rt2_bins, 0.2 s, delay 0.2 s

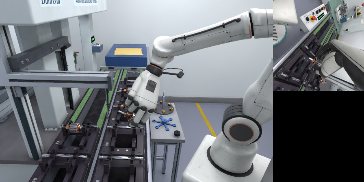R 417 164 1075, 51 5 -86, -50 83 -24, 39, tips 21 37 176, 33 97 178, 9 97 178, -14 61 79, -31 60 72. Base. Camera 50 650 1494, 53 -72 -44, -80 -60 1

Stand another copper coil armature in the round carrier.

0 139 87 122 142 131 126 210 128 128 128 128 128 128 128 128 128 128 128 128 128 128 128 128 128 128
